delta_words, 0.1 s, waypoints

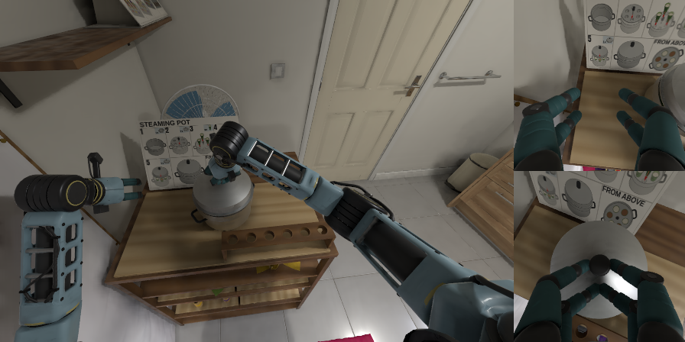R -111 433 434, -23 88 41, 86 -1 51, 21, tips 19 -18 130, 19 19 131, -19 5 126, -19 -5 126. L -379 419 358, -13 74 66, 98 0 19, 51, tips 18 34 131, 19 -34 131, -19 -34 131, -19 34 131. Base. Camera 653, 0 69 73, 100 0 0

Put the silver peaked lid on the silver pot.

R down 10 near 1 tipaway 0 close 15t500512497i500481492m500491495r500509495 L left 1 tipaway 0 close 1t500501500i500500500m500500500r500500500 B500500500
